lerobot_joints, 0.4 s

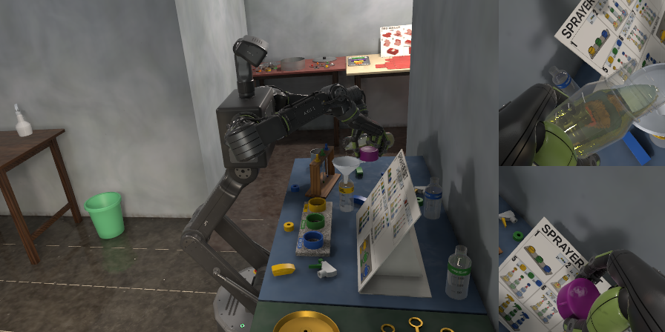R joints 140 69 -119 115 93 -68 34, 453 -287 1117, 1 0 -100, 98 22 1, 47, tips 15 16 124, 24 78 125, 6 79 125, -10 43 56, -22 42 51. L joints 73 28 -63 109 66 -77 36, 461 -8 1001, -10 -11 -99, -76 65 0, 25, tips 15 -14 123, 23 -60 127, 6 -48 124, -12 -57 120, -27 -74 109. Torso joints 403. Base. Camera 392 -1496 1642, -23 88 -41, 97 20 -11
{"right_j1.pos": 140.1, "right_j2.pos": 69.1, "right_j3.pos": -118.6, "right_j4.pos": 115.3, "right_j5.pos": 93.1, "right_j6.pos": -67.9, "right_j7.pos": 33.5, "right_grip.pos": 49, "right_thumb_x.pos": 15.0, "right_thumb_y.pos": 16.0, "right_thumb_z.pos": 124.3, "right_index_x.pos": 23.9, "right_index_y.pos": 77.8, "right_index_z.pos": 125.3, "right_middle_x.pos": 6.2, "right_middle_y.pos": 78.6, "right_middle_z.pos": 125.2, "right_ring_x.pos": -9.9, "right_ring_y.pos": 42.7, "right_ring_z.pos": 55.6, "right_little_x.pos": -21.8, "right_little_y.pos": 41.9, "right_little_z.pos": 50.9, "left_j1.pos": 72.8, "left_j2.pos": 27.9, "left_j3.pos": -62.8, "left_j4.pos": 108.5, "left_j5.pos": 66.3, "left_j6.pos": -77.2, "left_j7.pos": 35.8, "left_grip.pos": 26, "left_thumb_x.pos": 14.7, "left_thumb_y.pos": -14.1, "left_thumb_z.pos": 122.6, "left_index_x.pos": 23.1, "left_index_y.pos": -59.9, "left_index_z.pos": 126.6, "left_middle_x.pos": 5.7, "left_middle_y.pos": -47.7, "left_middle_z.pos": 123.9, "left_ring_x.pos": -12.0, "left_ring_y.pos": -56.8, "left_ring_z.pos": 120.3, "left_little_x.pos": -26.9, "left_little_y.pos": -73.7, "left_little_z.pos": 109.4, "t1.pos": 403.1, "forward.pos": 0.0, "left.pos": 0.0, "turn_left.pos": 0.0}

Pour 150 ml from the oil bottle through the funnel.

{"right_j1.pos": 140.1, "right_j2.pos": 69.1, "right_j3.pos": -118.6, "right_j4.pos": 115.3, "right_j5.pos": 93.1, "right_j6.pos": -68.0, "right_j7.pos": 33.5, "right_grip.pos": 34, "right_thumb_x.pos": 18.4, "right_thumb_y.pos": 56.9, "right_thumb_z.pos": 110.3, "right_index_x.pos": 21.6, "right_index_y.pos": 56.1, "right_index_z.pos": 120.3, "right_middle_x.pos": 5.8, "right_middle_y.pos": 56.6, "right_middle_z.pos": 118.2, "right_ring_x.pos": -10.4, "right_ring_y.pos": 42.2, "right_ring_z.pos": 55.7, "right_little_x.pos": -21.4, "right_little_y.pos": 41.9, "right_little_z.pos": 50.9, "left_j1.pos": 73.1, "left_j2.pos": 27.7, "left_j3.pos": -62.8, "left_j4.pos": 108.4, "left_j5.pos": 66.3, "left_j6.pos": -77.5, "left_j7.pos": 35.8, "left_grip.pos": 10, "left_thumb_x.pos": 18.8, "left_thumb_y.pos": -53.5, "left_thumb_z.pos": 113.5, "left_index_x.pos": 18.6, "left_index_y.pos": -30.5, "left_index_z.pos": 114.2, "left_middle_x.pos": 5.4, "left_middle_y.pos": -39.8, "left_middle_z.pos": 120.0, "left_ring_x.pos": -11.8, "left_ring_y.pos": -55.1, "left_ring_z.pos": 119.5, "left_little_x.pos": -27.0, "left_little_y.pos": -72.5, "left_little_z.pos": 109.4, "t1.pos": 403.1, "forward.pos": 0.1, "left.pos": 0.0, "turn_left.pos": 0.0}
